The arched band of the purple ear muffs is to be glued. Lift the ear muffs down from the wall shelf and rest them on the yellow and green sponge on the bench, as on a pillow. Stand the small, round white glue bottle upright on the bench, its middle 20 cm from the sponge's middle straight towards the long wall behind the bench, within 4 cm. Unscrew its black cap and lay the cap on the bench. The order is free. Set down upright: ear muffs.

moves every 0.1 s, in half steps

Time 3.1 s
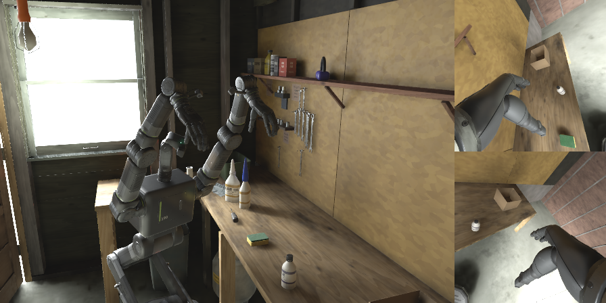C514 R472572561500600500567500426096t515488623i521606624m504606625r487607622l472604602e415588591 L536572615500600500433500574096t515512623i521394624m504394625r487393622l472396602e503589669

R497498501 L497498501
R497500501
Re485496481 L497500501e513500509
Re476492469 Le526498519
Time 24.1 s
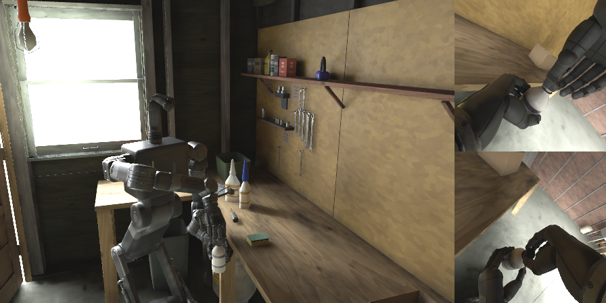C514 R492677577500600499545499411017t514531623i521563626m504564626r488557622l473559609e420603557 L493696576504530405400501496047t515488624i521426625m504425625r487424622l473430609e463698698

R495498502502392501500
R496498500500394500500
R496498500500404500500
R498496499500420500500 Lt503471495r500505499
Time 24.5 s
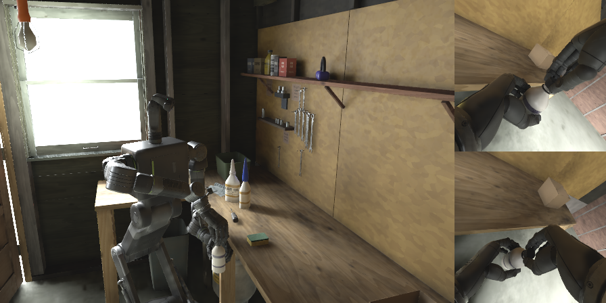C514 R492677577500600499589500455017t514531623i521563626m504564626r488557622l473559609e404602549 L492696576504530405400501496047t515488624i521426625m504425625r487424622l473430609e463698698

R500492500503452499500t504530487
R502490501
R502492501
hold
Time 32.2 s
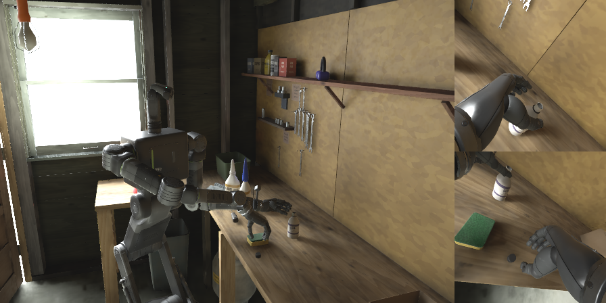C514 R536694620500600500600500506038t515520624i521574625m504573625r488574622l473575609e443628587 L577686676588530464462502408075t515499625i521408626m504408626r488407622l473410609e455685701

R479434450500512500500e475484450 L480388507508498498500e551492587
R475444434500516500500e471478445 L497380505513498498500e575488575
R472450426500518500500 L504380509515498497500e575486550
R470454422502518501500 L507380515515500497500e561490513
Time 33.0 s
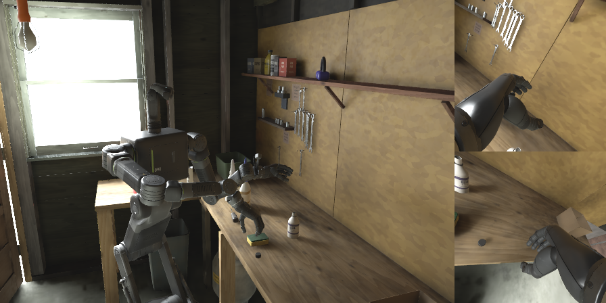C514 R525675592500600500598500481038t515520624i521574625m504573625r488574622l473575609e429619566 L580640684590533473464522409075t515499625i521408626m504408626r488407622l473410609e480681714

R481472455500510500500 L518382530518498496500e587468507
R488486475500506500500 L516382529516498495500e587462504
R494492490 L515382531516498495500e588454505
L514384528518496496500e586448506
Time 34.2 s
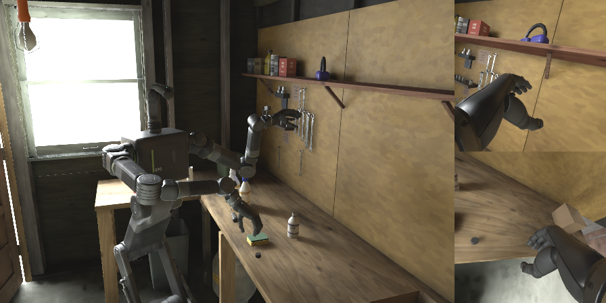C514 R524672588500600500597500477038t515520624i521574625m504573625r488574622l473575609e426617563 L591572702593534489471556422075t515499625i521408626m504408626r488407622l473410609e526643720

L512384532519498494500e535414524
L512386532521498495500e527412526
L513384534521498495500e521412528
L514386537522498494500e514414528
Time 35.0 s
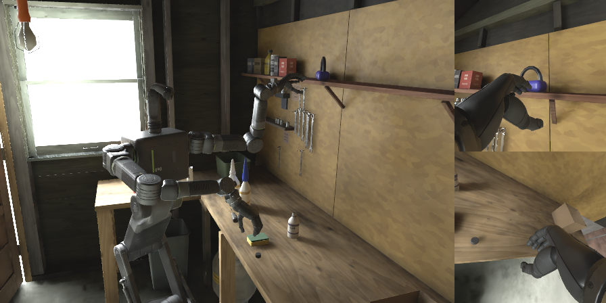C514 R524672588500600500597500477038t515520624i521574625m504573625r488574622l473575609e426617563 L598528718596529504478579443075t515499625i521408626m504408626r488407622l473410609e535609727

L515394552532498492500
L515400556534496491500
L515404561538496489500
L514414562540496490500
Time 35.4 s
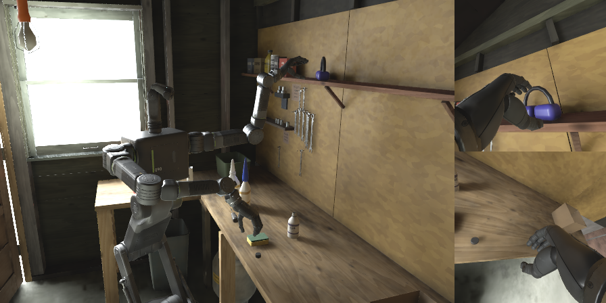C514 R524672588500600500597500477038t515520624i521574625m504573625r488574622l473575609e426617563 L602509730597523513483592464075t515499625i521408626m504408626r488407622l473410609e535597727

L515420565541496488500
L515426565541496488500
L514428562540496490500
L509440550534496491500
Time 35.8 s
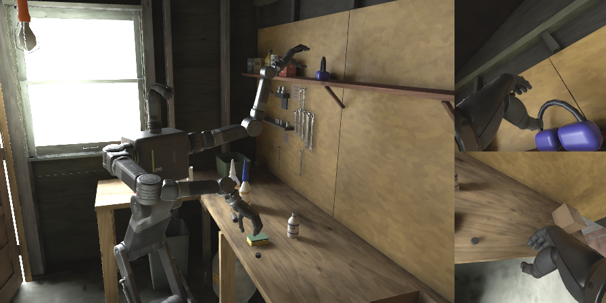C514 R524672588500600500597500477038t515520624i521574625m504573625r488574622l473575609e426617563 L606495744597513520489599489075t515499625i521408626m504408626r488407622l473410609e533587728

L504454534524496493500
L500472516515498494500
hold
hold
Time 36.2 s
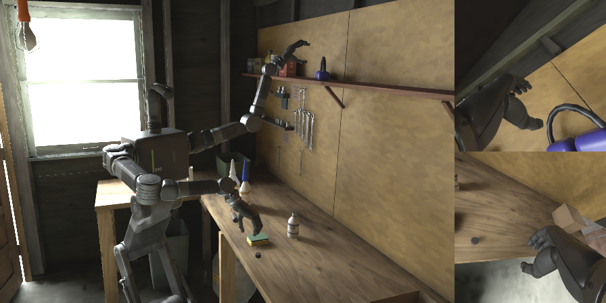C514 R524672588500600500597500477038t515520624i521574625m504573625r488574622l473575609e426617563 L607490748597509523491600498075t515499625i521408626m504408626r488407622l473410609e532582728

hold
L496496500
L503500499500504500500t500495500i500504500m500505500r500506500l499505500
L518508496500510500500t500490500i500510500m500511500r500511500l499511500
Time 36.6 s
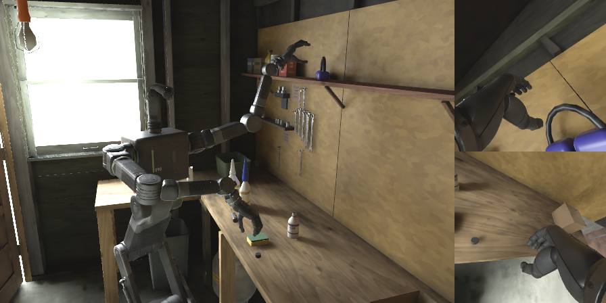C514 R524672588500600500597500477038t515520624i521574625m504573625r488574622l473575609e426617563 L608490748597509522492600498074t515498625i521409626m504409626r488408622l473410609e532582728

L538518493500518500500t500489500i500510500m500512500r500512500
L558526490500524500500t500489500i500510500m500511500r500510500l500504500
L565524494500520500500t500497500i500504500r500505500l500501500
L563516498500512500500t500497500i500504500r500503500
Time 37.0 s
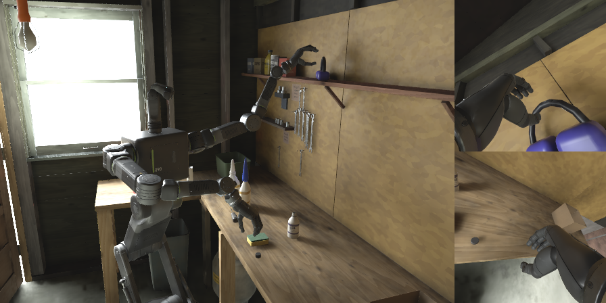C514 R524672588500600500597500477038t515520624i521574625m504573625r488574622l473575609e426617563 L620496746599509508491600499049t515486625i521421626m504423626r488422622l473420609e531581729

L551506498t500501500i500501500
L539500499t500494499i500504499m500502499
L530498500t500498500i500501500m500500499
L523498504t500497500i500503500m500500499
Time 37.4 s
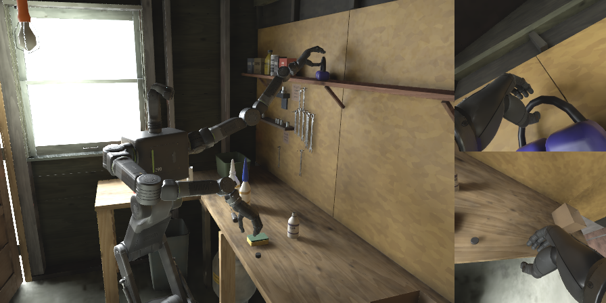C514 R524672588500600500597500477038t515520624i521574625m504573625r488574622l473575609e426617563 L629496746599509507491600499044t515483624i521423625m504424625r488423622l473421609e529573725

L519500503t500501500i500499500m500499500
L513500500
L506498501i500499500
hold
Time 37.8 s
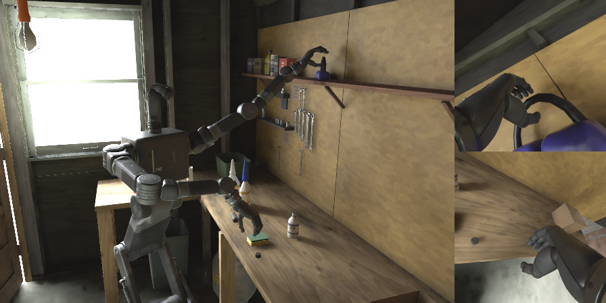C514 R524672588500600500597500477038t515520624i521574625m504573625r488574622l473575609e426617563 L633497746599509507491600499045t515484624i521423625m504423625r488423622l473421609e526565724

L494498499
L492498498
hold
Lt500497500i500503500m500502500r500503500l500503500
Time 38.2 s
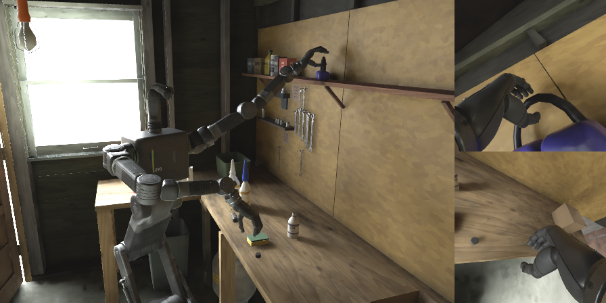C514 R524672588500600500597500477038t515520624i521574625m504573625r488574622l473575609e426617563 L633497746599509507491600499045t515484624i521423626m504423625r488423622l473421609e526565724

L489500499t500495500i500505500m500505500r500505500l500506500
L485500499i500505500r500505500
Lt500496500i500506500m500504500r500505500l500505500
L489500499t500496500i500506500m500504500r500505500l500505500
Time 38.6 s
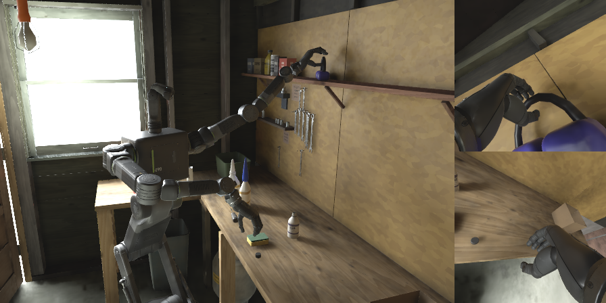C514 R524672588500600500597500477038t515520624i521574625m504573625r488574622l473575609e426617563 L632497746599509507491600499034t515479624i521430626m504429625r488429622l473427609e527568724

Lt500496500i500506500m500504500r500505500l500505500
Lt500496500i500506500m500504500r500505500l500505500
Lt500496500i500506500m500504500r500505500l500505500
Lt500496500i500506500m500504500r500505500l500505500
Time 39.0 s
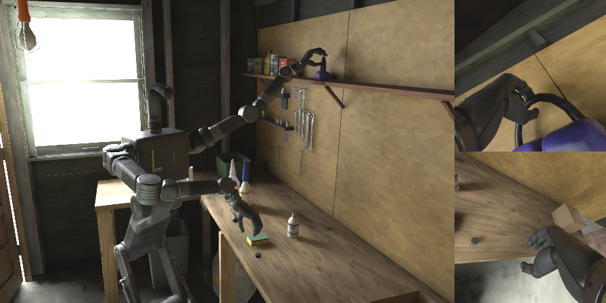C514 R524672588500600500597500477038t515520624i521574625m504573625r488574622l473575609e426617563 L632497746599509507491600499023t515474624i521437626m504434625r488435622l472434609e528569724

Lt500496500i500506500m500504500r500505500l500505500
Lt500496500i500506500m500504500r500505500l500505500
Lt500495500i500506500m500504500r500505500l500505500
Lt500495500i500502499m500504500r500505500l500505500
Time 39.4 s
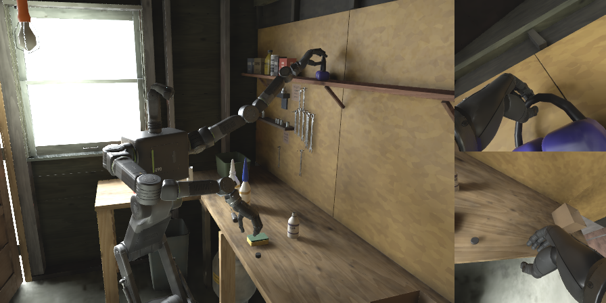C514 R524672588500600500597500477038t515520624i521574625m504573625r488574622l473575609e426617563 L632497746599509507491600499015t515470624i521442626m504438625r488440622l472439609e528569724

Lt500495500m500505500r500505500l500505500
L494498499t500495500m500505500r500501500l500505500
L492494498t500495500m500499500r500500499l500505500
L489488499t500496499i499502499m500501499r500503499l500501500
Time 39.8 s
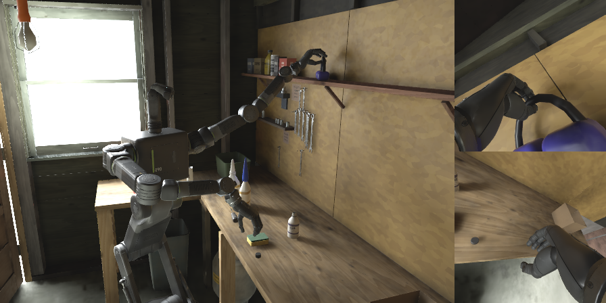C514 R524672588500600500597500477038t515520624i521574625m504573625r488574622l473575609e426617563 L632497746599509507491600499009t515466625i521443625m504441626r487442622l472445609e528569724

L480480496t501488496i499506498m500503498r500503499
L468474492t502481493i499510497m500506498
L451478485t502480492i500510497m500506498r501504499
L437486482i500511496m500506498l500501500e517560523
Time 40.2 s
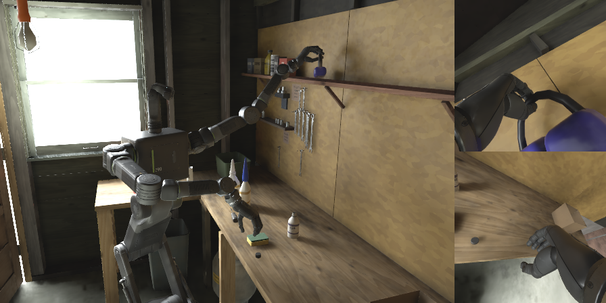C514 R524672588500600500597500477038t515520624i521574625m504573625r488574622l473575609e426617563 L627493745599509507491600499004t516462624i521444625m504442625r487443622l472445609e529571724

L427494479t500484494i499510496
L427496479t500483494i499511496r500503499
L426494478t500483493
L428494477
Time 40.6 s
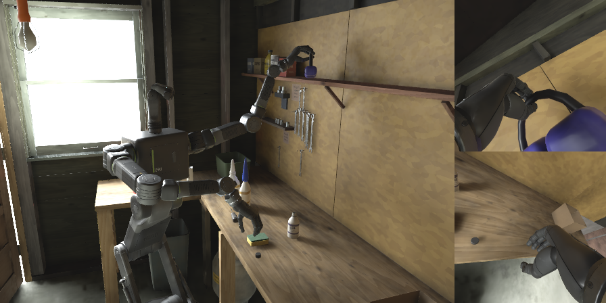C514 R524672588500600500597500477038t515520624i521574625m504573625r488574622l473575609e426617563 L614493740599509507491600499004t516462624i521445625m504442625r488445622l472446609e531582730

L440494481t500482493
L455494487500502500500
L474496493
hold
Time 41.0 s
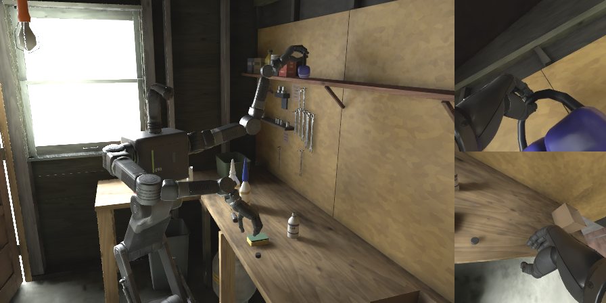C514 R524672588500600500597500477038t515520624i521574625m504573625r488574622l473575609e426617563 L605492737599509507491600499003t516462623i521445625m504443625r487445622l472446609e531586732

hold
hold
hold
hold
L493496501
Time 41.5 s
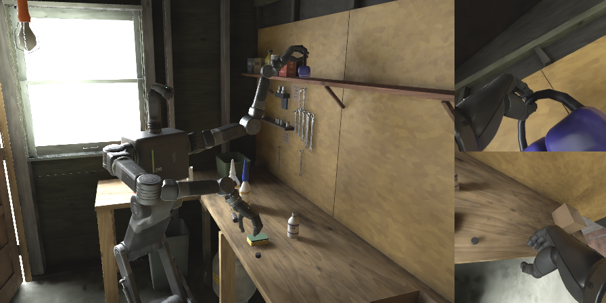C514 R524672588500600500597500477038t515520624i521574625m504573625r488574622l473575609e426617563 L605492738599509506491600499004t516462623i521445625m504442625r487445622l472446609e531586732

L491494500t499483494
hold
hold
hold
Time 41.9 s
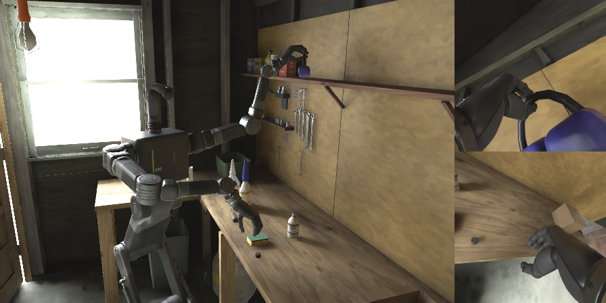C514 R524672588500600500597500477038t515520624i521574625m504573625r488574622l473575609e426617563 L605492737599509506491600499004t516463624i521445625m504443625r487445622l472446609e531586732

L468498492500502500500
L442504482501504498500
L427518462501510498500
L433536443501514498500
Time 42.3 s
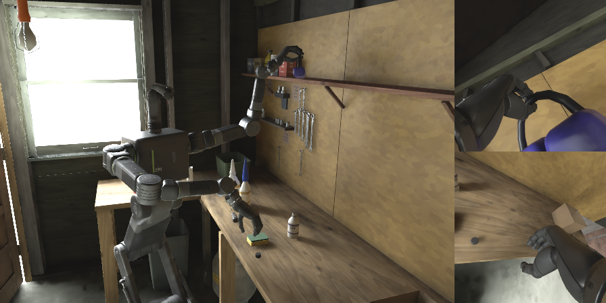C514 R524672588500600500597500477038t515520624i521574625m504573625r488574622l473575609e426617563 L596494734600508504492600500004t516463624i521445625m504443625r487445622l472446609e530590736

L458554427501520498500
L487566420501522498500
L505574416503524499500
L508574415503524499500
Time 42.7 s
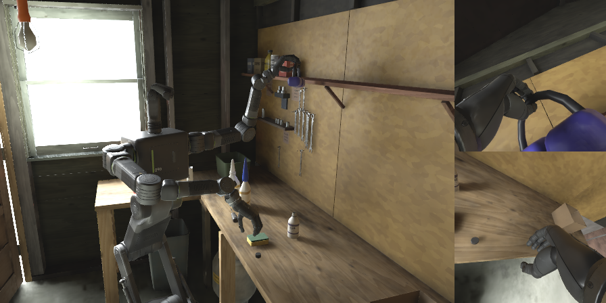C514 R524672588500600500597500477038t515520624i521574625m504573625r488574622l473575609e426617563 L592507718599506490494600502004t516463624i521445625m504443625r487445622l472446609e523599750

L508572415501524498500t499482493m501506498
L508572415501524498500
L506574414501524498500
L504576418501524498500
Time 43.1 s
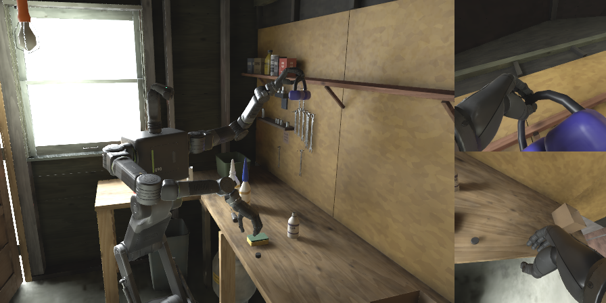C514 R524672588500600500597500477038t515520624i521574625m504573625r488574622l473575609e426617563 L594522701597505475496600504004t516463624i521445625m505443625r487445622l472446609e514599760

L502578421501524498500
L500582425501524498500
L492584432501522498500
L485590435501522498500
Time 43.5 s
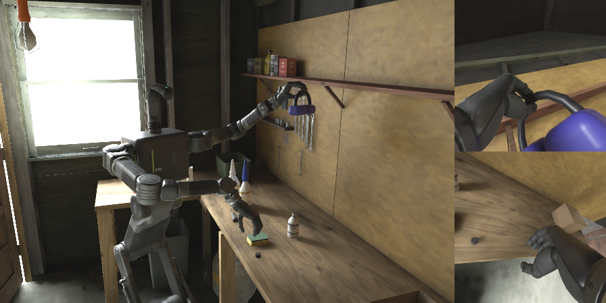C514 R524672588500600500597500477038t515520624i521574625m504573625r488574622l473575609e426617563 L594536687592504462498600505004t516463624i521445625m505443625r487445622l472446609e511600762

L478592440501522498500
L475592445501522498500
L470594450501522498500
L468596455501522498500
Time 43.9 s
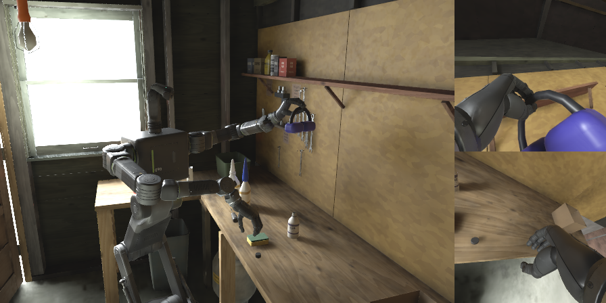C514 R524672588500600500597500477038t515520624i521574625m504573625r488574622l473575609e426617563 L590558674585503447500600506004t516463624i521445625m505443625r487445622l472446609e509602764

Re504498502 L464598462501522498500e488516509
L462596466503520499500
L457598470503520499500
L455598473501520498500
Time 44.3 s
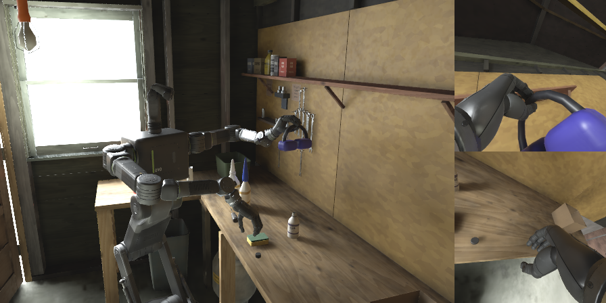C514 R524672588500600500597500477038t515520624i521574625m504573625r488574622l473575609e426617563 L583578666577503436502600507004t516463624i521445625m505443625r487445622l472446609e507604766

L452600476501520498500
L450598479501518498500
L449600481504518497500
L449598486502516496500
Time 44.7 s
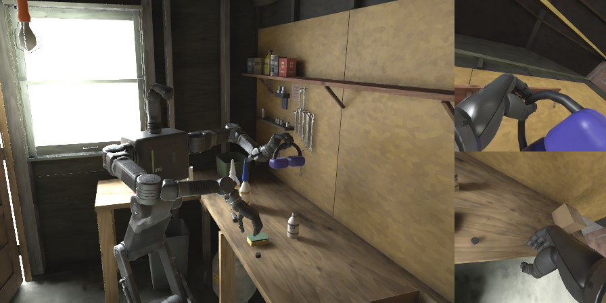C514 R524672588500600500597500477038t515520624i521574625m504573625r488574622l473575609e426617563 L574596662569502428504600507003t516463624i521445625m505443625r487445622l472446609e507604766

L448598487501516498500
L447598489501516498500
L447598489503516499500
L447598489503516499500
